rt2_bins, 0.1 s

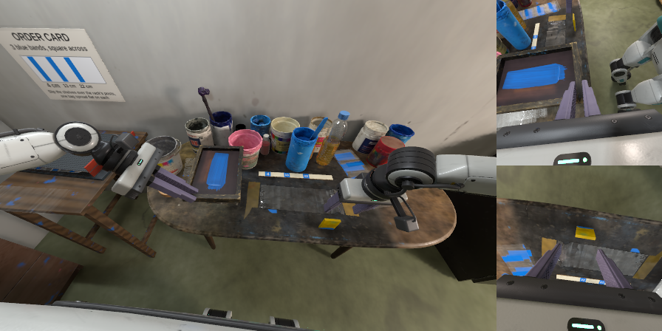R 431 -260 118, 22 0 -98, -3 100 0, 79. L 390 193 193, 5 -67 -74, -100 -7 0, 14. Base. Head 6 47. Camera 149 8 591, 68 7 -73, 10 -100 0

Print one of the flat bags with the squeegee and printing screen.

0 128 129 122 128 126 128 98 128 128 128 128 128 128 255 128 128 128 128 128
